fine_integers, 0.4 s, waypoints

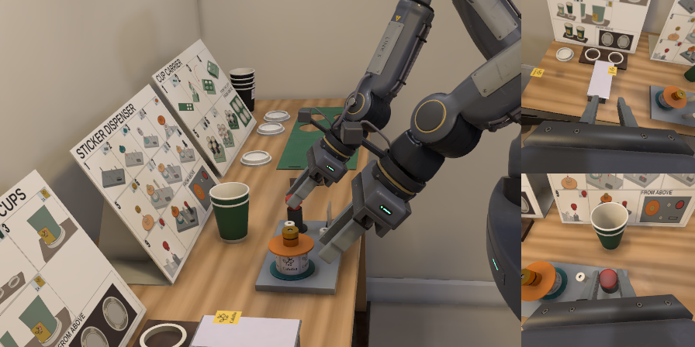R 540 -88 889, 65 12 -75, 18 -98 0, 32. L 433 292 997, 67 6 -74, 9 -100 0, 34. Base. Camera 349 1086 1444, 19 -90 -39, -98 -18 -7
54020,-8835,88852,-28726,-2560,-10775,3162,43296,29172,99662,-28995,-1276,-11156,3368,0,0,0

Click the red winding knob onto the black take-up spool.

54073,-8883,88977,-28820,-2551,-10507,0,43412,29159,99693,-29002,-1277,-11152,3368,3,0,-2
